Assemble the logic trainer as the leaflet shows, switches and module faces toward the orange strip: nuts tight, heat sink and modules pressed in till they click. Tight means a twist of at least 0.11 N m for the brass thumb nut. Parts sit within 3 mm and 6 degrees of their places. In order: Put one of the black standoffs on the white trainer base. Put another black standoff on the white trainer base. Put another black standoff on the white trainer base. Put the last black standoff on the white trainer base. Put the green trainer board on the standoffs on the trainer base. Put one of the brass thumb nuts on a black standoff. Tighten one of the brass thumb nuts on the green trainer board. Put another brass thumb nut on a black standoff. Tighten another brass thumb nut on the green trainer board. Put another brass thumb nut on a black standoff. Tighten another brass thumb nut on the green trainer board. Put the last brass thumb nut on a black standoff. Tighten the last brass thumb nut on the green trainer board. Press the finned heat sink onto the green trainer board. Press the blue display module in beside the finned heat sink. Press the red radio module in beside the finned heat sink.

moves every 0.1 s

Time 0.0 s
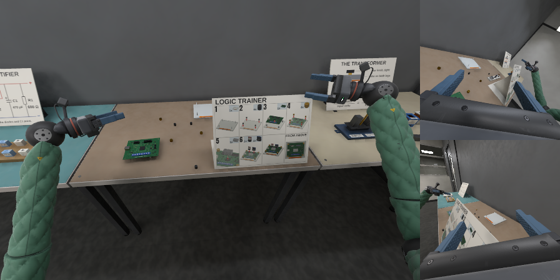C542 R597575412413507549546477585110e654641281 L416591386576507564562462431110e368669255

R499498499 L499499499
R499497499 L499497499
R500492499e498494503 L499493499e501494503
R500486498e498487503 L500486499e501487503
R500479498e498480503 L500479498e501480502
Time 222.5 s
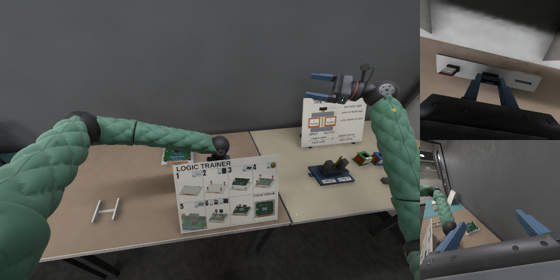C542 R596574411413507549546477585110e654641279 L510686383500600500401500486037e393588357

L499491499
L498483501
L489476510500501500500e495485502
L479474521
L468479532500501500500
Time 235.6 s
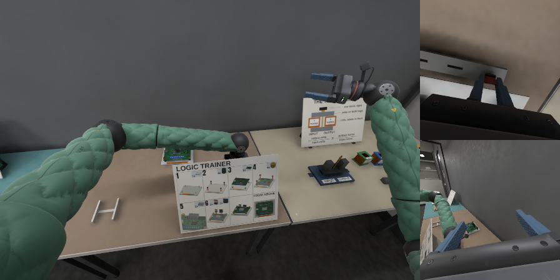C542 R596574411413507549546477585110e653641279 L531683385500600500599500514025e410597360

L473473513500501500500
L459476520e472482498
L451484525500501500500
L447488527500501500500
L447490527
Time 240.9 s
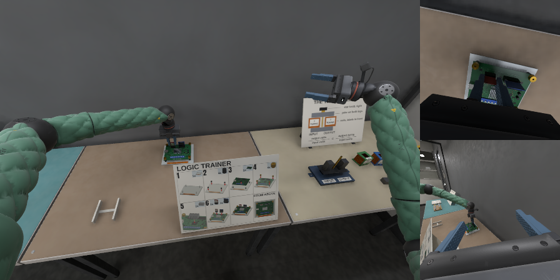C542 R597574411413507549546477585110e654641279 L443680436500600499600500508025e366585344

L499496499
hold
hold
L499496499
hold
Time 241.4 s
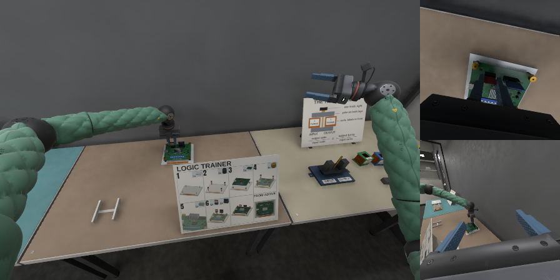C542 R597574410413507549546477585110e654641279 L443680436500600500600500508025e365585343

hold
hold
L499499499
L499500499500500500510
L499500499500500500509
hold
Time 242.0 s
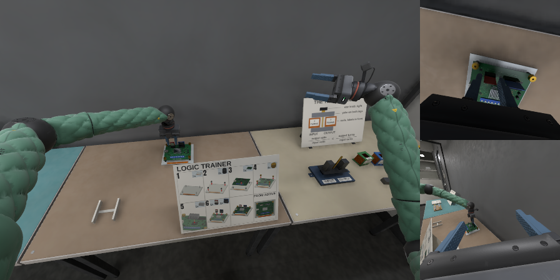C542 R597574410413507549546477585110e654641279 L443680436500600500600500508034e365585343

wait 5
L499499499
hold
hold
L499493499
L499486499
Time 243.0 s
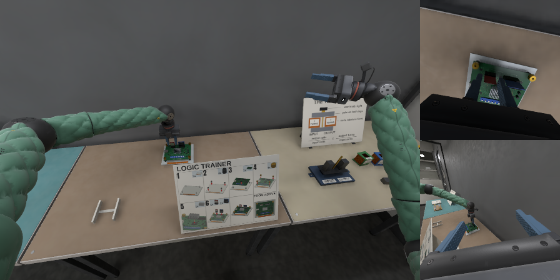C542 R597574411413507549546477585110e654641279 L443679436500600500600500508034e365585343

L499477498503500500500
L499471495505500500536
L499465486508500500500
L498462476511500501500
L498462469513500501500
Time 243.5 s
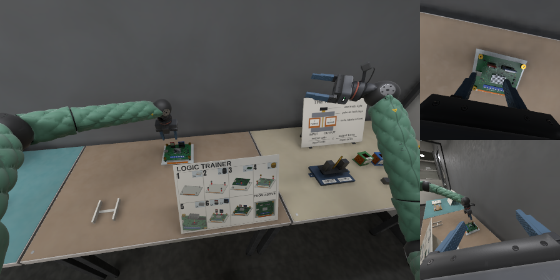C542 R597574410413507549546477585110e654641278 L443663430499599513600500508069e356578338

L498464465513500501500
L498464465513500501500e476485481
L499465465512500501500
L499466467512500501500
L499468468511500501500
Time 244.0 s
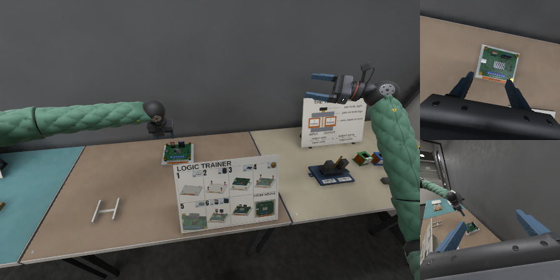C542 R597574411413507549546477585110e654641279 L443645413497593536600500508070e341570326

L499481476508500500500
L499492484505500500500
L499499492503500500500
hold
hold
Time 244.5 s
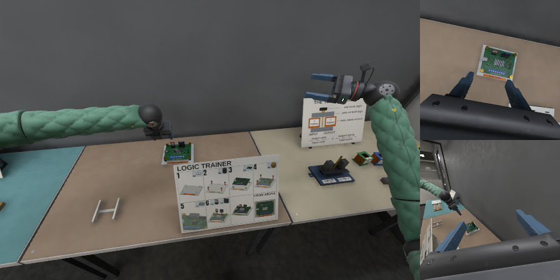C542 R597574411413507549546477585110e654641280 L443642407497590542600500508070e337569321

hold
hold
hold
hold
hold
hold
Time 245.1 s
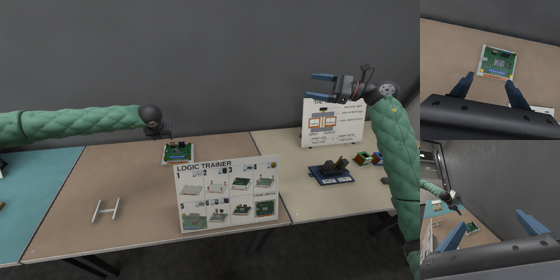C542 R597574411413507549546477585110e654641279 L443642407497591542600500508070e337569321

hold
hold
hold
hold
hold
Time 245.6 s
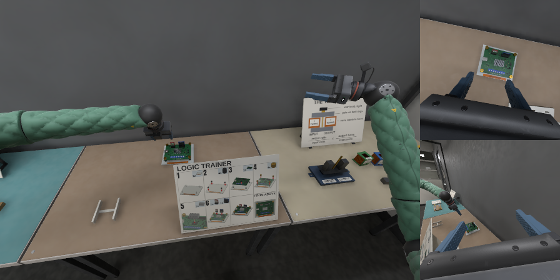C542 R597574411413507549546477585110e654641279 L443642407497591542600500508070e337569321

done
